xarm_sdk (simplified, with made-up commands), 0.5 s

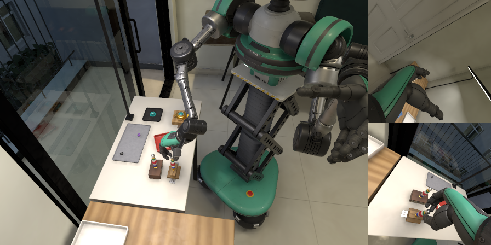R 528 4 117, -2 5 -100, 45 -89 -6, 15, tips 16 32 124, 24 63 125, 5 60 124, -10 42 58, -22 41 52. L 477 417 612, 95 -30 6, -30 -90 31, 96, tips 15 12 123, 21 -106 124, 4 -106 125, -13 -107 122, -28 -104 102. Camera 821 504 912, -41 -56 -72, -78 62 -4
right.set_servo_cartesian([528.4, 4.4, 117.0, -176.7, -0.2, 26.5])
right.set_gripper_position(135)
right.move_thumb(15.9, 31.6, 123.7)
right.move_index(23.8, 63.4, 125.0)
right.move_middle(5.0, 60.3, 124.2)
right.move_ring(-10.3, 41.8, 57.6)
right.move_little(-22.1, 41.1, 52.4)
left.set_servo_cartesian([476.9, 416.8, 611.8, 79.0, -71.6, 83.0])
left.set_gripper_position(850)
left.move_thumb(15.0, 12.0, 123.1)
left.move_index(21.1, -105.6, 124.2)
left.move_middle(4.0, -106.2, 125.3)
left.move_ring(-12.6, -106.9, 121.5)
left.move_little(-28.1, -104.4, 102.2)

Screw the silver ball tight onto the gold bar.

right.set_servo_cartesian([527.7, 3.4, 116.6, -177.0, -0.1, 65.0])
right.set_gripper_position(185)
right.move_thumb(14.8, 28.6, 124.2)
right.move_index(23.7, 64.8, 125.1)
right.move_middle(5.5, 65.2, 124.6)
right.move_ring(-10.3, 40.4, 64.9)
right.move_little(-21.8, 40.0, 58.0)
left.set_servo_cartesian([476.6, 416.1, 611.9, 79.0, -71.6, 83.1])
